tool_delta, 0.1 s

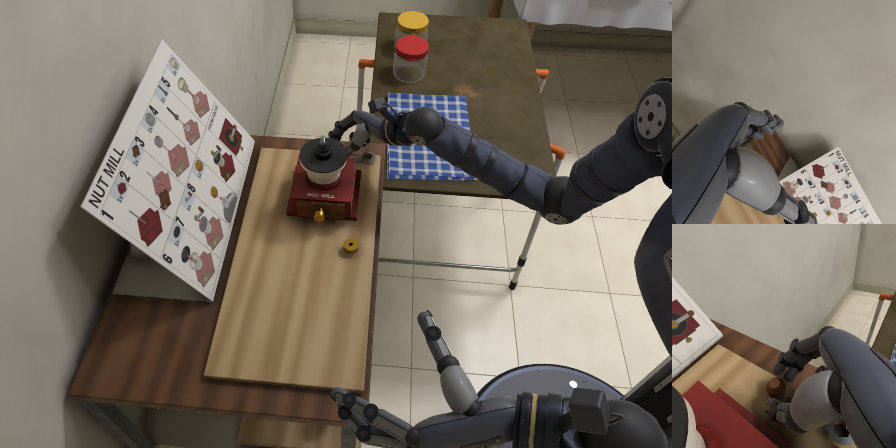R -5 854 857, -69 71 -15, -21 0 98, 27, tips 15 26 124, 24 67 126, 6 68 125, -10 40 66, -21 39 60. L 47 538 233, -60 9 80, 75 -29 59, 96, tips 15 12 123, 21 -106 124, 4 -106 125, -13 -107 122, -28 -104 102. Base. Camera 900, -1 80 61, 100 1 0

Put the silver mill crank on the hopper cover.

R498500506500500500477t500508500i500495500m500493500r500500500l501500500 L500500500
